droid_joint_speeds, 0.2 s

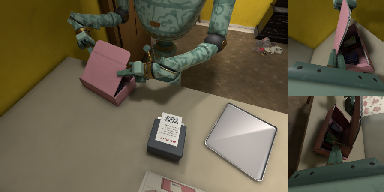R joints 8 3 11 106 87 -106 -102, 453 -168 105, 38 72 -59, 54 34 77, 0. L joints 16 14 -21 94 94 -63 -104, 485 29 131, 35 -88 -31, -59 5 -80, 5. Torso joints 371. Base. Camera 775 358 546, -48 -35 -81, -55 84 -3

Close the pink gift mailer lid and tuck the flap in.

[0.00, 0.00, 0.00, 0.00, 0.00, 0.00, 0.00, 1.00, 0.00, 0.00, 0.00, 0.00, 0.00, 0.00, 0.00, 1.00, 0.000, 0.000, 0.000, 0.00]
